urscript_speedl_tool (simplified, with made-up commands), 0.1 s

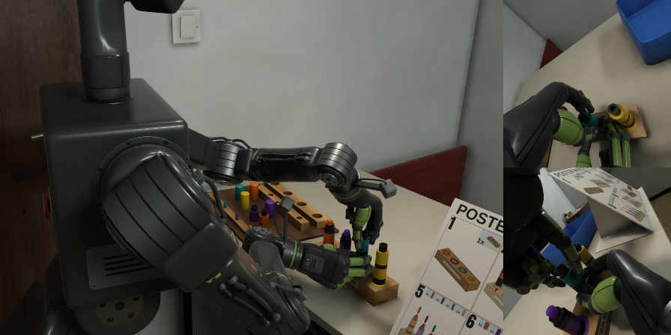R 240 583 990, 80 28 54, 56 0 -83, 17, tips 15 30 124, 24 62 125, 7 62 125, -10 43 56, -22 41 51. L 244 539 992, 1 100 -1, -67 0 -74, 21, tips 15 -30 125, 24 -65 125, 6 -66 126, -10 -40 66, -22 -39 60. Base. Camera 1405, 1 36 93, 100 -2 0

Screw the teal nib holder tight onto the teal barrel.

right: speedl(in_tool([0.000, 0.000, 0.000, 0.00, 0.00, 0.00]), a=5)
right: rq_move(249)
right: set_thumb([0.017, -0.001, 0.000])
right: set_index([-0.008, -0.001, -0.010])
right: set_middle([0.000, 0.000, 0.000])
right: set_ring([0.000, 0.000, 0.000])
right: set_little([0.000, 0.000, 0.000])
left: speedl(in_tool([0.000, 0.000, 0.000, 0.00, 0.03, -0.04]), a=5)
left: rq_move(241)
left: set_thumb([0.000, 0.035, -0.009])
left: set_index([0.000, 0.010, -0.010])
left: set_middle([0.000, 0.000, 0.000])
left: set_ring([0.000, 0.000, 0.000])
left: set_little([0.000, 0.000, 0.000])
set_base([0.000, 0.000, 0.00])
